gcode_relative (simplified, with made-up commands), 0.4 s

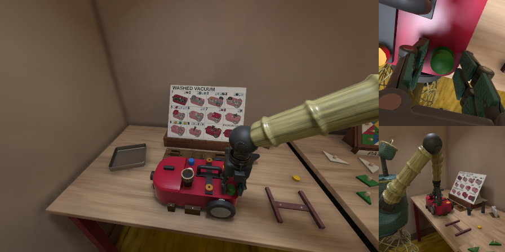R 495 -20 149, 1 0 -100, 21 -98 0, 49. Base. Camera 135 29 625, 81 28 -52, 33 -94 0

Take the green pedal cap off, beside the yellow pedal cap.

G91 G1 X-0.8 Y-0.3 Z0.5 A0.0 B0.0 C0.0 S24.0
